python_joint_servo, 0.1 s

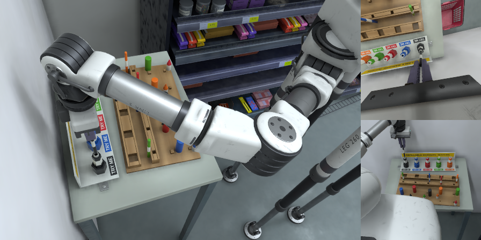R joints -42 103 82 77 79 101 140, 825 20 200, 0 0 -100, -5 100 0, 7. Torso joints 635. Base. Camera 787 392 776, -25 -52 -82, -95 28 11
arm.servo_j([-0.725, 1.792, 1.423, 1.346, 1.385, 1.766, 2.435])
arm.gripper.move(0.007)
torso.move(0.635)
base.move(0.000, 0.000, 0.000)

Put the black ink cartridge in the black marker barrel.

arm.servo_j([-0.730, 1.779, 1.432, 1.359, 1.394, 1.753, 2.430])
arm.gripper.move(0.005)
